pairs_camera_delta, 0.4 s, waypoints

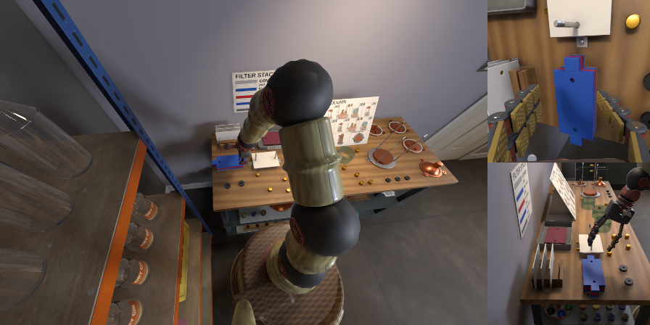R -19 -42 976, -13 19 97, 10 98 -18, 78. Base. Camera 925, 0 -56 -83

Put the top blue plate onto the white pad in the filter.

position x=-37 y=-3 z=+18 rotation rx=-12.6 ry=+3.5 rz=-2.3 grip=+15 | base forward=+0 left=+0 turn_left=+0.0
